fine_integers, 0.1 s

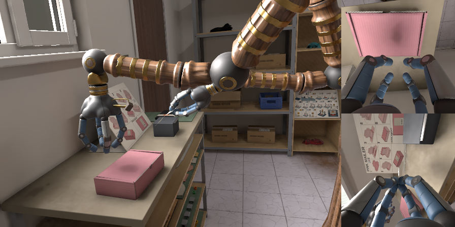R 590 -316 172, 88 7 -46, -38 68 -63, 3, tips 0 -10 179, 11 1 178, 0 12 177, -12 0 178. L 744 45 140, 5 0 -100, -65 76 -3, 47, tips 0 34 179, 33 0 179, 0 -33 179, -33 0 179. Base. Camera 266 786 454, 29 -92 -25, -96 -28 -8
59047,-31603,17207,-8647,18911,-4383,273,0,-1018,17853,1148,97,17792,-17,1215,17735,-1163,18,17810,74424,4485,13999,-10657,29011,-261,4742,0,3379,17852,3330,-35,17864,31,-3323,17886,-3333,-18,17884,0,0,0

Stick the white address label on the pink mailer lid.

59502,-26451,17615,-8486,19008,-4477,0,0,-417,17542,743,-7,17592,-19,593,17360,-461,9,17418,74407,4498,13996,-10657,29008,-261,4802,0,3391,17853,3367,-35,17878,31,-3425,17913,-3369,-18,17898,3,10,0
